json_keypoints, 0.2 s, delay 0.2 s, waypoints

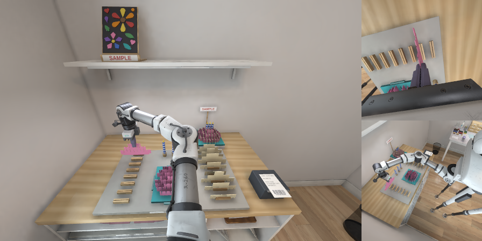R 820 250 148, 0 -1 -100, 100 0 0, 0. Base. Camera 261 -3 619, 87 -3 -49, -4 -100 0
{"arm": {"points": [819.6, 250.8, 268.2, 809.8, 250.2, 148.2, 830.1, 250.2, 148.2]}, "base": [0.0, 0.0, 0.000]}

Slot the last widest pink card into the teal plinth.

{"arm": {"points": [746.0, 143.4, 328.2, 735.7, 142.9, 208.2, 756.1, 142.8, 208.2]}, "base": [0.1, 0.2, 0.000]}
